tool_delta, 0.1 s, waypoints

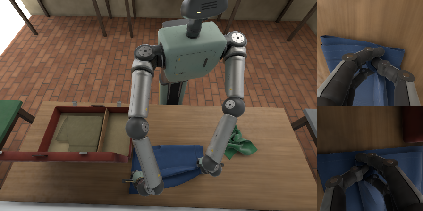R -136 1067 131, -33 89 32, 2 -33 94, 0, tips 0 -11 141, 23 -15 138, 0 5 148, -23 -12 141. L 282 1067 205, 0 96 27, -2 27 -96, 1, tips 0 12 141, 23 15 138, 0 -7 149, -23 7 143. Base. Camera 1100, 1 86 51, 100 -1 0

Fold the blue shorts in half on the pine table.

R505498502502496501500t500502498i500519506m500499496r500516504 L503501499499501499499t500496498i500480507m500503496r500488502 B500500500
